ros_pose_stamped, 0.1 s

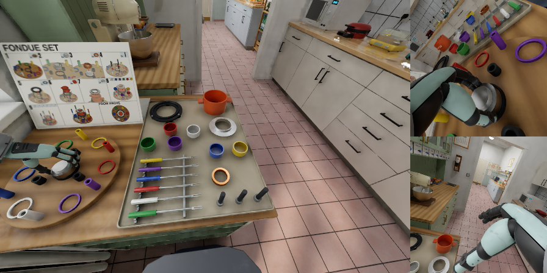R 398 -221 497, 35 41 -84, 92 -33 22, 81, tips 13 -10 103, 18 89 104, 3 90 105. L 441 390 39, -2 0 -100, -36 93 1, 50, tips 13 -8 104, 20 -70 105, 5 -70 105. Base. Head -6 36. Camera 197 -9 426, 64 -9 -76, -11 -99 3
right_pose: {position: {x: 0.3977, y: -0.2211, z: 0.4970}, orientation: {x: -0.767, y: -0.575, z: -0.278, w: 0.062}}
right_gripper: {position: 0.0806}
right_thumb: {thumb_x: 0.0126, thumb_y: -0.0104, thumb_z: 0.1033}
right_index: {index_x: 0.0178, index_y: 0.0890, index_z: 0.1043}
right_middle: {middle_x: 0.0034, middle_y: 0.0896, middle_z: 0.1053}
left_pose: {position: {x: 0.4405, y: 0.3899, z: 0.0391}, orientation: {x: 0.183, y: -0.983, z: -0.003, w: 0.008}}
left_gripper: {position: 0.0497}
left_thumb: {thumb_x: 0.0134, thumb_y: -0.0078, thumb_z: 0.1044}
left_index: {index_x: 0.0198, index_y: -0.0703, index_z: 0.1052}
left_middle: {middle_x: 0.0052, middle_y: -0.0700, middle_z: 0.1051}
base: {forward: 0.0000, left: 0.0000, turn_left: 0.000}
head: {pan: -0.111, tilt: 0.634}

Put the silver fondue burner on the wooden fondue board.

right_pose: {position: {x: 0.3975, y: -0.2211, z: 0.4970}, orientation: {x: -0.767, y: -0.575, z: -0.278, w: 0.063}}
left_pose: {position: {x: 0.4404, y: 0.3900, z: 0.0395}, orientation: {x: 0.183, y: -0.983, z: -0.003, w: 0.008}}
left_gripper: {position: 0.0504}
left_thumb: {thumb_x: 0.0134, thumb_y: -0.0068, thumb_z: 0.1044}
left_index: {index_x: 0.0204, index_y: -0.0713, index_z: 0.1052}
left_middle: {middle_x: 0.0052, middle_y: -0.0711, middle_z: 0.1052}
base: {forward: -0.0001, left: 0.0000, turn_left: 0.000}
